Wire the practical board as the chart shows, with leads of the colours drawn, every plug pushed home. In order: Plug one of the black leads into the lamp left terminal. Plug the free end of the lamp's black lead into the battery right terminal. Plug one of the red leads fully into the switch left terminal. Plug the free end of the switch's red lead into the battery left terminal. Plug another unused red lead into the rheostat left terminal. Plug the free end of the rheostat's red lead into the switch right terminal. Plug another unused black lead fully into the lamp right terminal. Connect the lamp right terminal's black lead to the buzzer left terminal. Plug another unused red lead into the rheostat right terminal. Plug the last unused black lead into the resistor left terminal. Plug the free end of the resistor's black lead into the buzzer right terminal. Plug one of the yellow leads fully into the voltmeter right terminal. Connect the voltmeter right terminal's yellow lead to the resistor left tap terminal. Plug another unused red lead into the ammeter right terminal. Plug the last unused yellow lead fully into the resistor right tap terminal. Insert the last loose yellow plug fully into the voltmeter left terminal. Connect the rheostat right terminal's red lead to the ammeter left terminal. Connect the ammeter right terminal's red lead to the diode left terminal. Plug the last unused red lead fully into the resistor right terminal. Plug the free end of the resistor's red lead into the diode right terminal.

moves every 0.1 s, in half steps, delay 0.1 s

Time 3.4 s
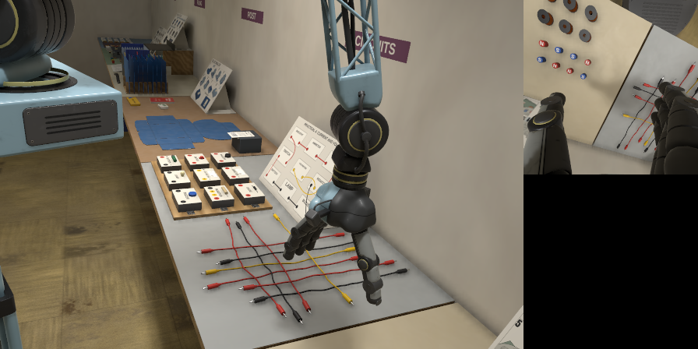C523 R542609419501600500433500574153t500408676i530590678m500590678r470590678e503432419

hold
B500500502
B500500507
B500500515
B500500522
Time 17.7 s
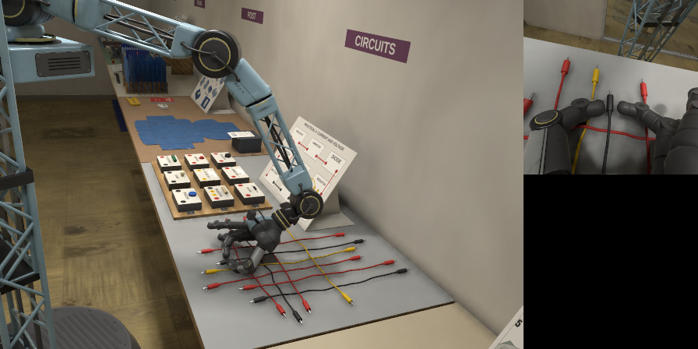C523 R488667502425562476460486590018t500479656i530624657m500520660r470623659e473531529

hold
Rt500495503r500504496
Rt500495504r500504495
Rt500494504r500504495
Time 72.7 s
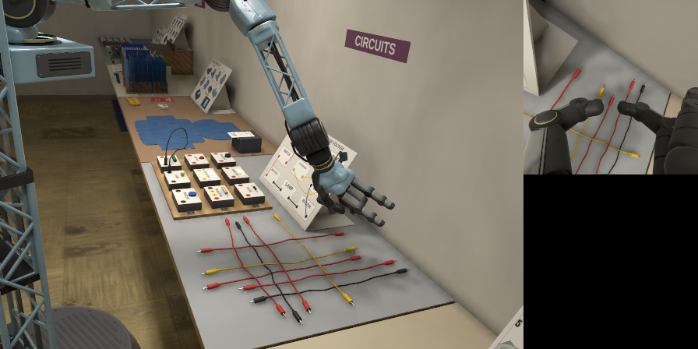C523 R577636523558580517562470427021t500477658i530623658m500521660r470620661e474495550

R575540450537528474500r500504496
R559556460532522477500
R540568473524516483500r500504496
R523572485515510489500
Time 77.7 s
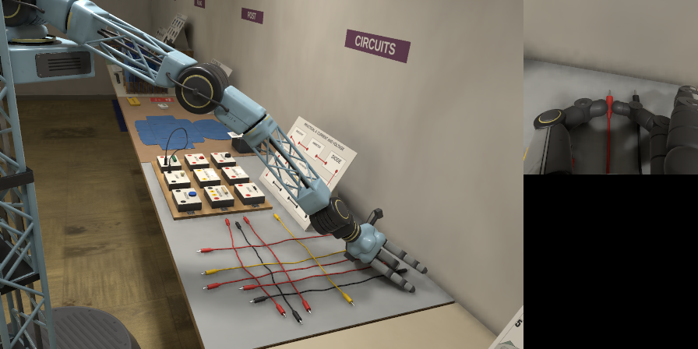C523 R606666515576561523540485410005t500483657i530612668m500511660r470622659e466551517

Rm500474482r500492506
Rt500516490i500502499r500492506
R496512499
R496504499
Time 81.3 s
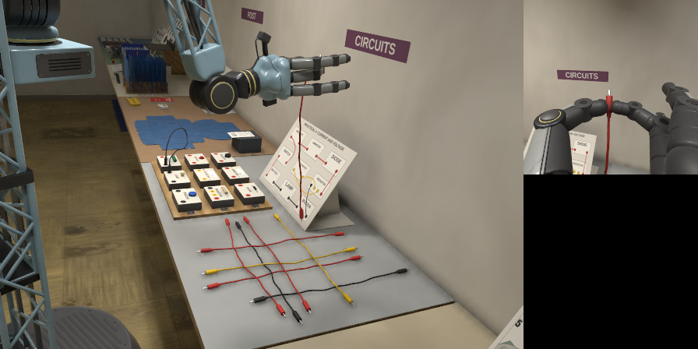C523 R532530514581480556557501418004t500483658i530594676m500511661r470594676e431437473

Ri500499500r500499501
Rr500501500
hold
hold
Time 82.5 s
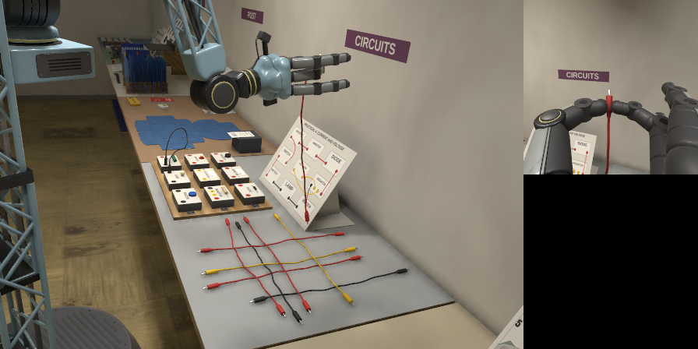C523 R532530514580480556557500418004t500483658i530594677m500510661r470594676e431437473

hold
hold
hold
hold
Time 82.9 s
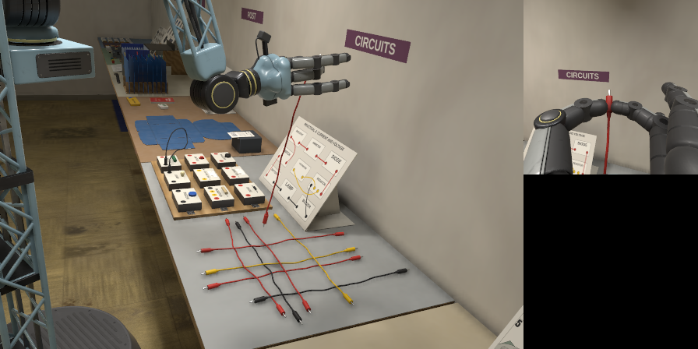C523 R532530514580480556557500418004t500483658i530594677m500510661r470594676e431437473

hold
hold
hold
hold
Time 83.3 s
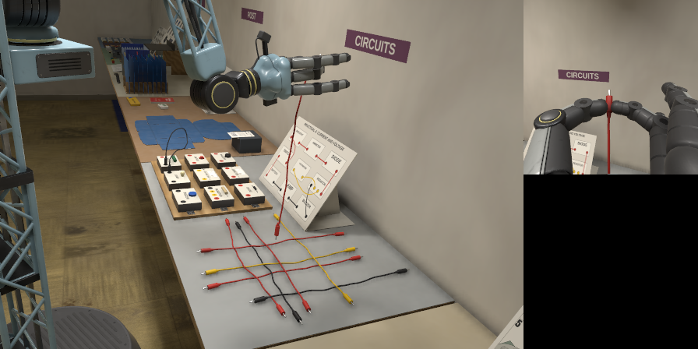C523 R532530514580480556557500418004t500483658i530594677m500510661r470594676e431437473

hold
hold
hold
hold
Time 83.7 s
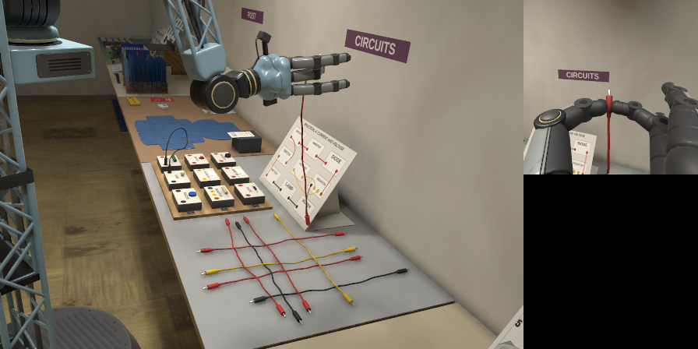C523 R532530514580480556557500418004t500483658i530594677m500510661r470594676e431437473

hold
hold
hold
hold
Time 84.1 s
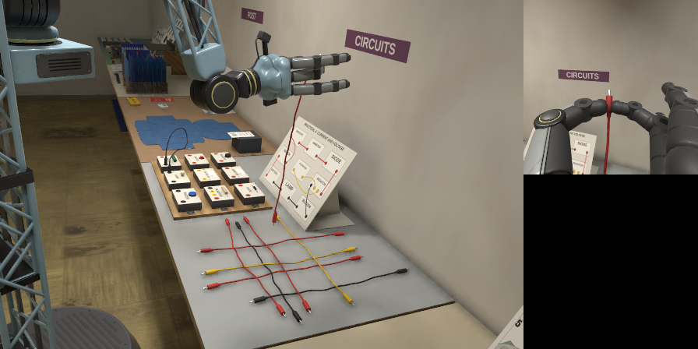C523 R532530514580480556557500418004t500483658i530594677m500510661r470594676e431437473

hold
hold
hold
hold
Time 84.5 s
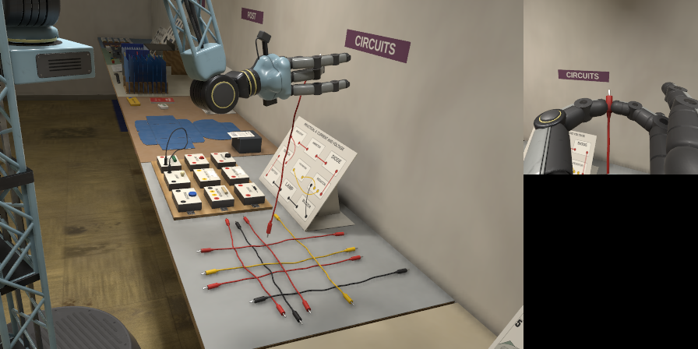C523 R532530514580480556557500418004t500483658i530594677m500510661r470594676e431437473

hold
hold
hold
hold
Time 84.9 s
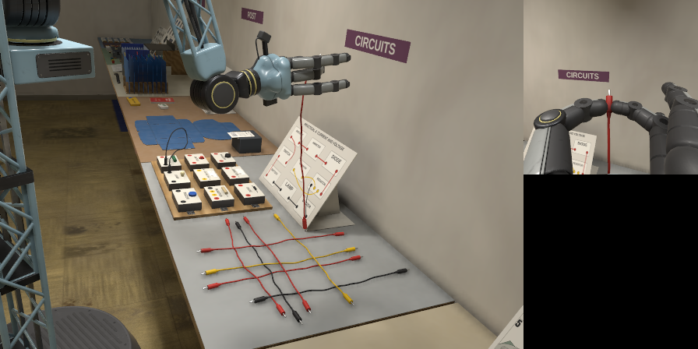C523 R532530514580480556557500418004t500483658i530594677m500510661r470594676e431437473

hold
hold
hold
hold
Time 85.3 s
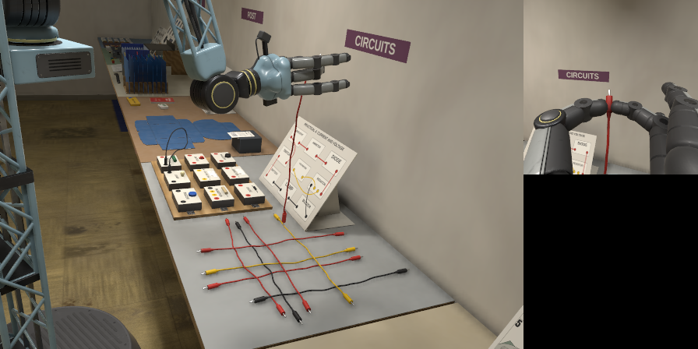C523 R532530514580480556557500418004t500483658i530594677m500510661r470594676e431437473

hold
hold
hold
hold
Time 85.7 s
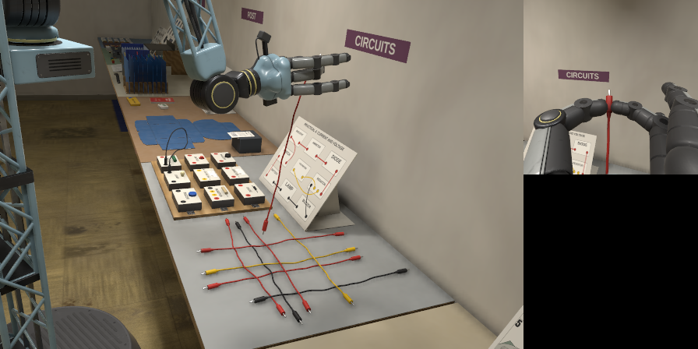C523 R532530514580480556557500418004t500483658i530594677m500510661r470594676e431437473

hold
hold
hold
hold
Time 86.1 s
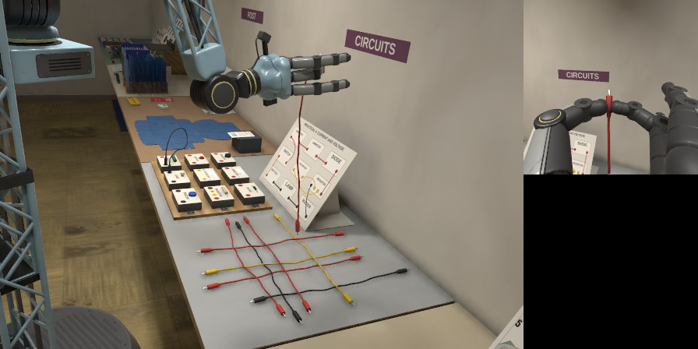C523 R532530514580480556557500418004t500483658i530594677m500510661r470594676e431437473

hold
hold
hold
hold
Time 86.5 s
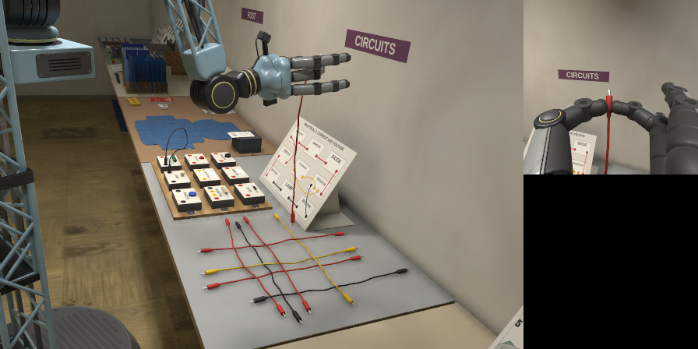C523 R532530514580480556557500418004t500483658i530594677m500510661r470594676e431437473

hold
hold
hold
hold
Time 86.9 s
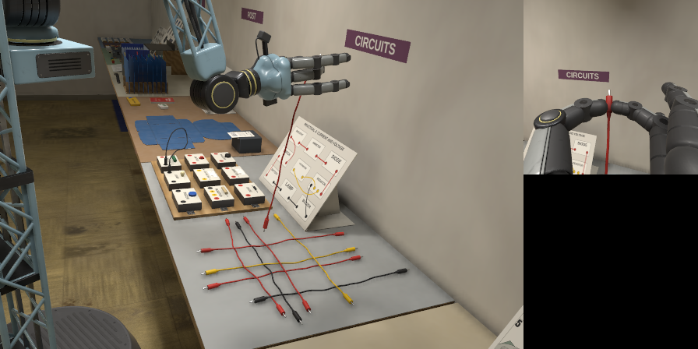C523 R532530514580480556557500418004t500483658i530594677m500510661r470594676e431437473

hold
hold
hold
hold
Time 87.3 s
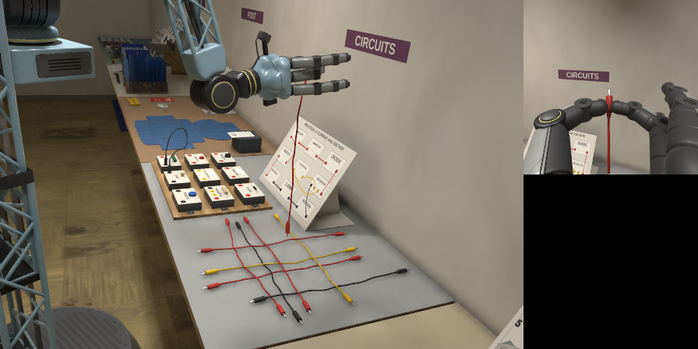C523 R532530514580480556557500418004t500483658i530594677m500510661r470594676e431437473

hold
hold
hold
hold
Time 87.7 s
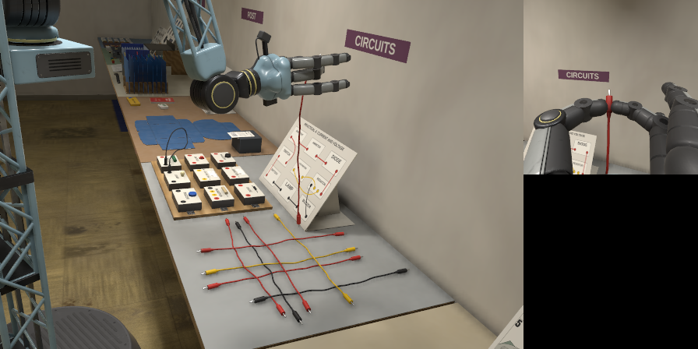C523 R532530514580480556557500418004t500483658i530594677m500510661r470594676e431437473

hold
hold
hold
hold
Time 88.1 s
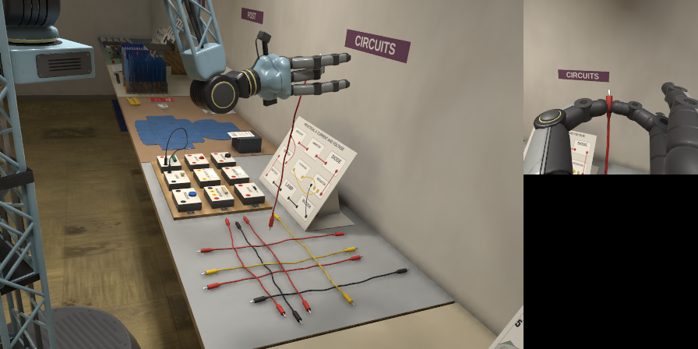C523 R532530514580480556557500418004t500483658i530594677m500510661r470594676e431437473

hold
hold
R496498507
R494498516500498500500
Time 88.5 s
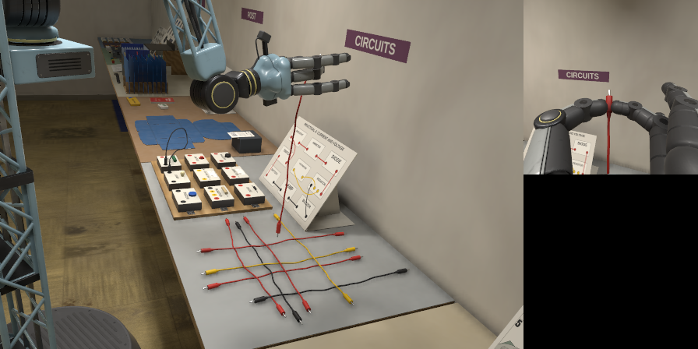C523 R532530514580480556557500418004t500483658i530594677m500510661r470594676e431437474

R493498528
R491498536500496500500
R489498548499494502500
R487496557499494502500
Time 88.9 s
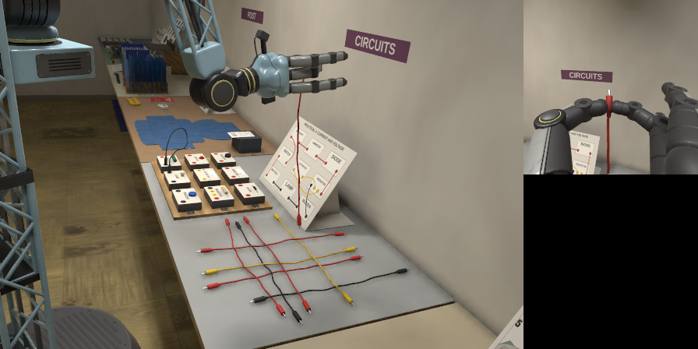C523 R530530520579480558559500419004t500483658i530594677m500510661r470594676e432436476

R484496567499494502500
R480498577499492502500
R477498587499490502500
R474496598497490503500
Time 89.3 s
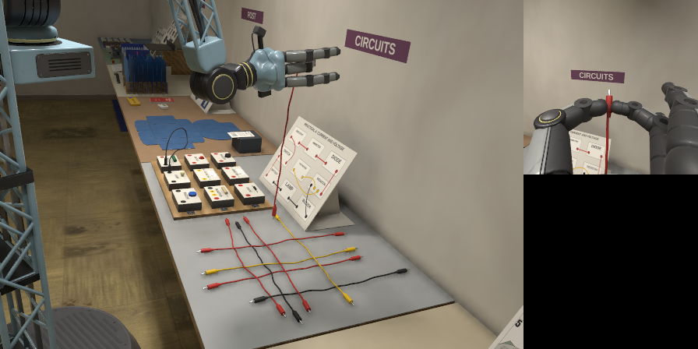C523 R527529535576482562563500422004t500483658i530594677m500510661r470594676e434434482

R472494609497488503500
R470494618497488503500
R470496621497488503500
R469496622499488502500e518494544
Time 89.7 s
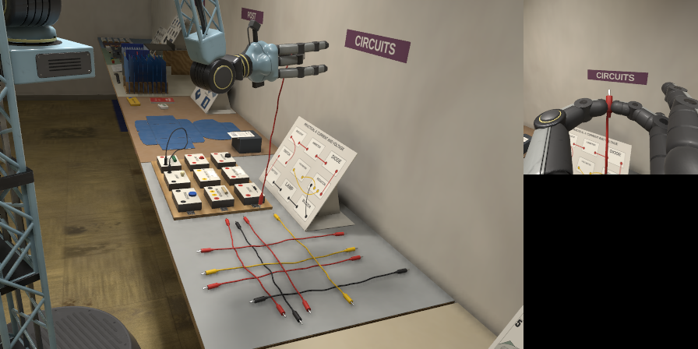C523 R521528559572484568569500428004t500483658i530594677m500510661r470594676e438431492

R466498623499488502500e520498545
R466496623499488502500e520498551
R466498623499488502500e519498555
R466498623499488502500e521500556
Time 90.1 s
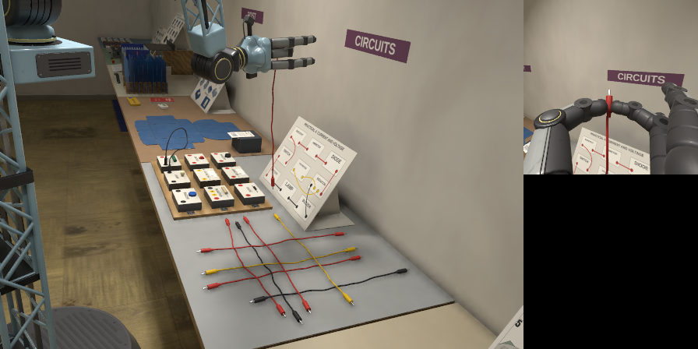C523 R514527585566485574575501434004t500483658i530594677m500510661r470594676e442431502

R463498623499488502500e520502558
R465498621499488502500t500509495r500501500e520504561
R463500623497488500500t500508495e520506561
R465500621497488500500m500488492
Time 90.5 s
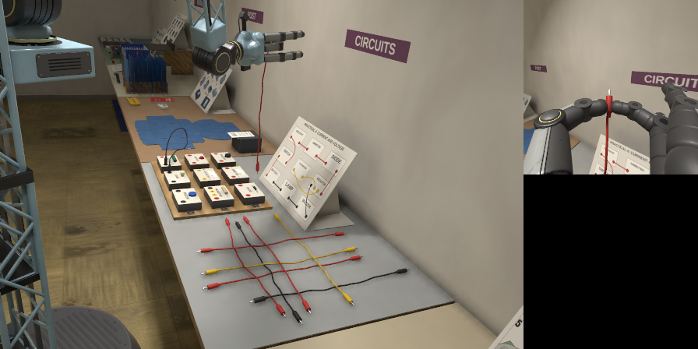C523 R507527611559486579580501440004t500483658i530594677m500510661r470595676e447432515

R465500621500490500500t500509494m500485490
R466500620500490500500t500511494i500500499m500483489
R472502619499492502500t500513492m500480487
R480504616499494502500t500514491m500478485e519522562
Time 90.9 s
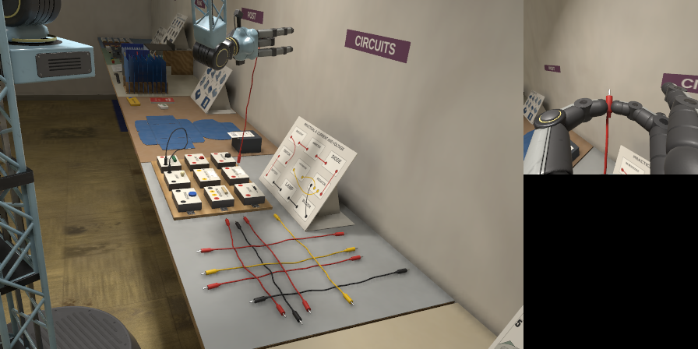C523 R500527637553487584584500446004t500483658i530594677m500510661r470595676e451435530

R489506610500494500500t500516490m500476483
R500508607m500475482
R508510603501500498500
R518514601t500516489
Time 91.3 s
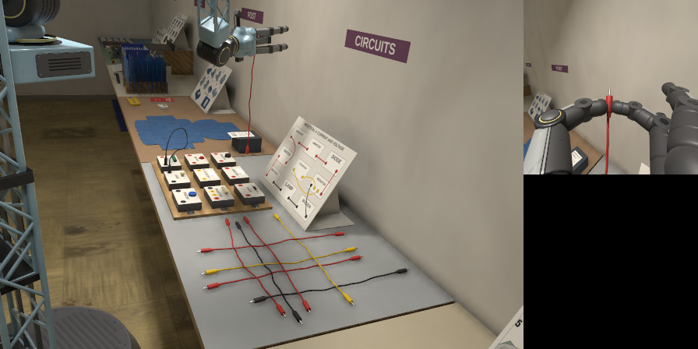C523 R499529660550486585586500449004t500483658i530594676m500510661r470595676e456442543

R530516592500504500500e519544562
R538518586500506500500e518546557
R542518578501508498500e517548555
R545518571501508498500
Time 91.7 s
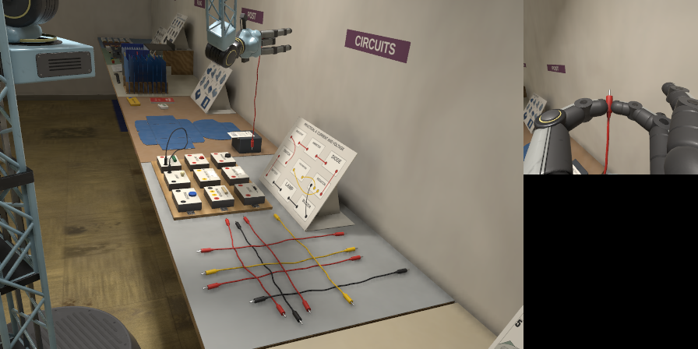C523 R505532680552485584585500447004t500483658i530594676m500510661r470595676e460452556

R548518561503510500500
R550518549503510500500
R548516542500510500500
R543514536500510500500
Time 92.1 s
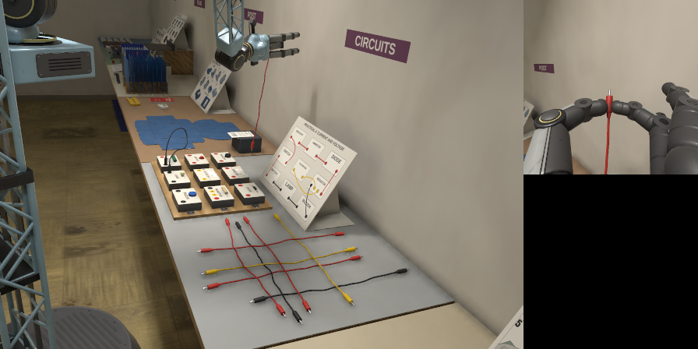C523 R515536693557482580582501442004t500483658i530594676m500510661r470595676e462461566

R534510528500508500500e507532524
R527510520500506500500
R523506513500504500500
R515504510500504500500t500515490i500500501m500477484r500499500
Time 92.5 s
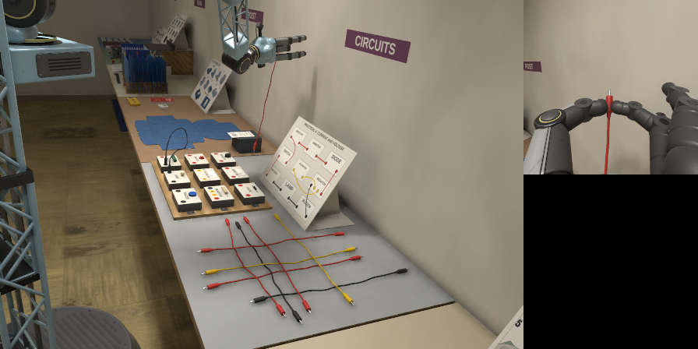C523 R522538699561482577579501439004t500483658i530594676m500510661r470595676e463466570

R508502506t500512492i500497502m500482488r500497501
Rt500508495i500495502m500487492r500495502
Ri500498501m500488493r500498501
Rr500501500
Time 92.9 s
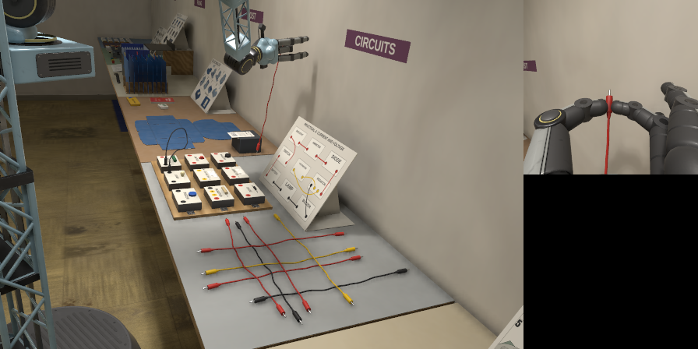C523 R524539700562482577578501437004t500483658i530591678m500510661r470592677e463467571

Ri500503499
hold
hold
hold
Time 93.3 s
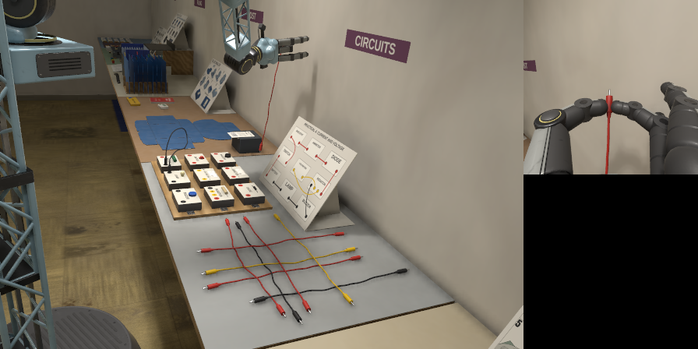C523 R524539700562482577578501437004t500483658i530593677m500511661r470593677e463467571

hold
hold
hold
hold
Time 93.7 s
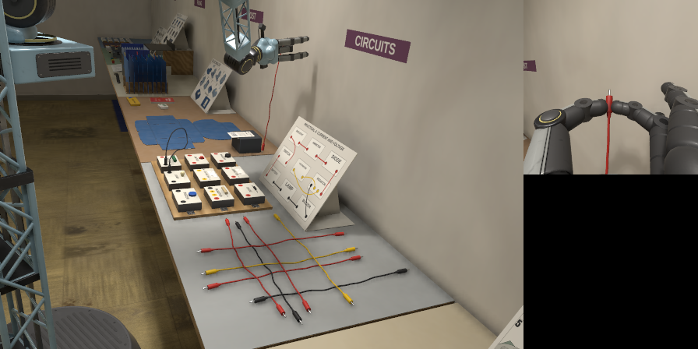C523 R524539700562482577578501437004t500483658i530594677m500511661r470594677e463467571

hold
hold
hold
hold
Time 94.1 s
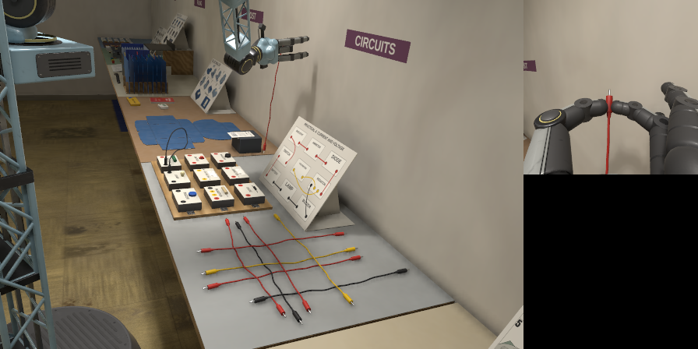C523 R524539700562482577578501437004t500483658i530594677m500511661r470594677e463467571

hold
hold
hold
hold
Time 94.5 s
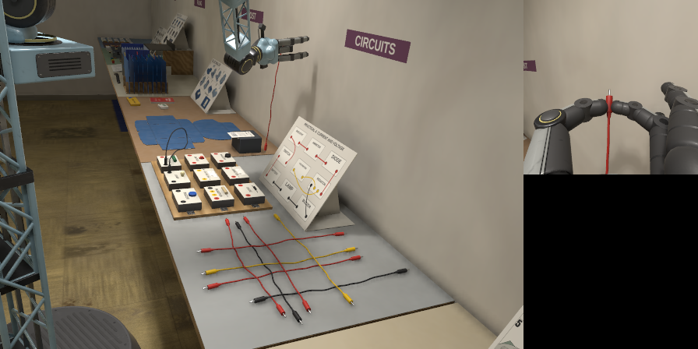C523 R524539700562482577578501437004t500483658i530594677m500511661r470594677e463467571

hold
hold
hold
R497510500500498500500
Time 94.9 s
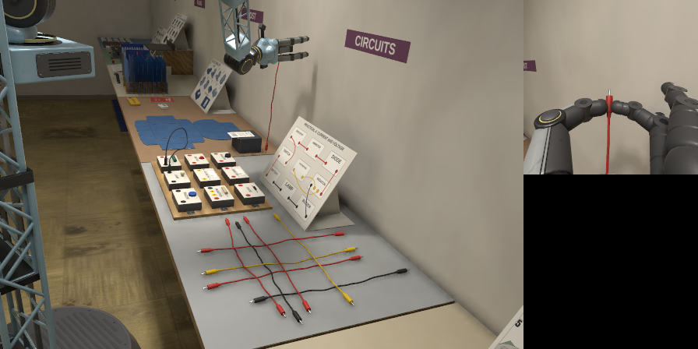C523 R524539700562482577578501437004t500483658i530594677m500511661r470594677e463467571

R497524500497496500500
R497544500495494503500
R497560500493490505500
R494578501491488508500
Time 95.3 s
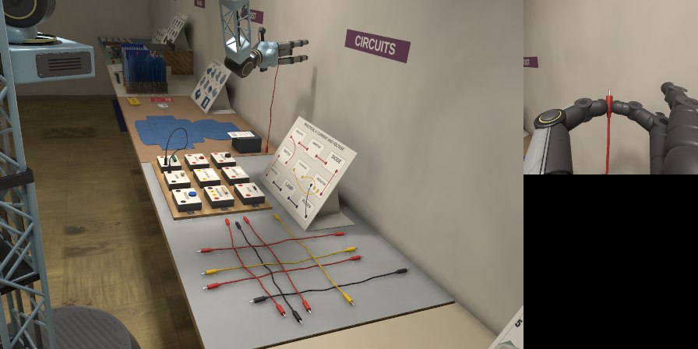C523 R523545700559485579580500440004t500483658i530594677m500511661r470594677e464471571

R493588499488484508500i500501499m500487492r500501499e513538497
R481588498481480510500t500510494m500484490e509522492
R471582494473474514500t500512492m500482488e505502488
R455574494465468518500t500513491m500479486
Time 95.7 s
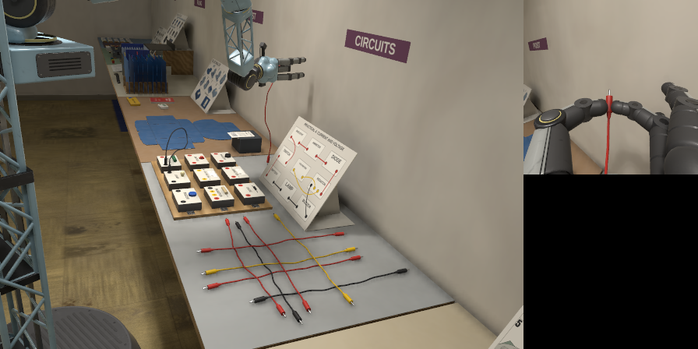C523 R520564700550497587587500450004t500483658i530594676m500511661r470594676e466476570

R445570494458466520500t500515490m500477484
R444562493453466516500t500516489m500475482
R444556493453466513500
R448550494455468510500
